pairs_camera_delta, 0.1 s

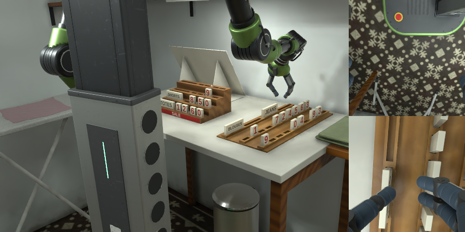R 458 -97 1507, 23 87 44, 80 9 -60, 26, tips 0 -22 146, 12 20 146, -12 21 147. L -200 198 1383, 8 94 34, -66 31 -69, 126, tips 0 75 145, 12 -74 147, -12 -74 147. Base. Camera 1398, -7 -94 -33

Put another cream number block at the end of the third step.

R: position x=+46 y=+17 z=-11 rotation rx=+2.7 ry=+10.0 rz=+2.8 grip=-1 thumb thumb_x=+0 thumb_y=+1 thumb_z=+0 index index_x=+0 index_y=+0 index_z=+0 middle middle_x=+0 middle_y=+0 middle_z=+0
